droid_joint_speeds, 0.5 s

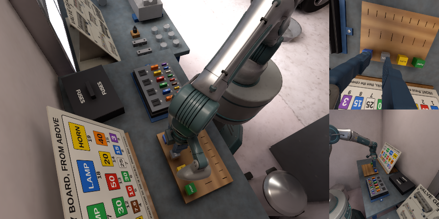R joints -36 24 95 0 61 34, 478 319 949, 0 0 -100, -2 100 0, 34. Torso joints 64. Camera 602 475 1524, -19 -45 -88, -96 26 7

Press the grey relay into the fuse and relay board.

[-0.05, 0.09, -0.03, 0.00, -0.06, -0.14, 0.62, 0.000]
